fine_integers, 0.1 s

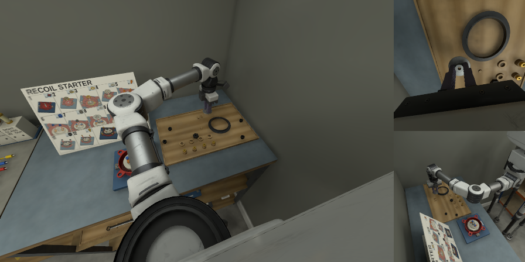R 766 -262 80, 2 -2 -100, -100 -9 -2, 19. Base. Camera 243 -25 571, 61 -21 -76, -32 -95 0
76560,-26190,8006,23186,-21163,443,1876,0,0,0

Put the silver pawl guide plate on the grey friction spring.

74400,-21040,8765,23264,-21039,311,808,10,0,-1
